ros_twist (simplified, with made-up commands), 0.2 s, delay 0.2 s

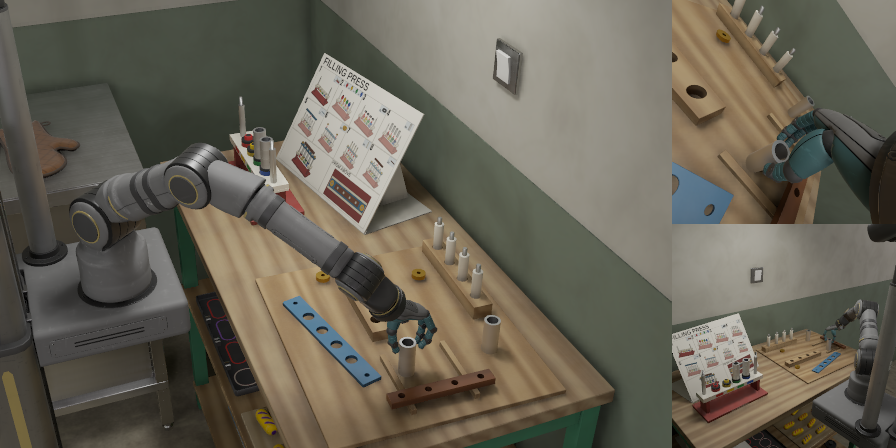R 514 -344 75, 0 0 -100, 100 8 0, 34, tips 13 16 105, 18 62 106, 4 62 105. Base. Camera -32 -1404 1085, 30 79 -54, 93 -36 0

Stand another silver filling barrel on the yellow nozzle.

twist: {linear: {x: 0.000, y: 0.000, z: 0.000}, angular: {x: 0.00, y: 0.00, z: 0.00}}
gripper: {position: 0.010}
thumb: {thumb_x: 0.001, thumb_y: 0.007, thumb_z: -0.002}
index: {index_x: 0.000, index_y: -0.009, index_z: 0.000}
middle: {middle_x: 0.000, middle_y: -0.016, middle_z: 0.000}
cmd_vel: {linear: {x: 0.000, y: 0.000}, angular: {z: 0.00}}
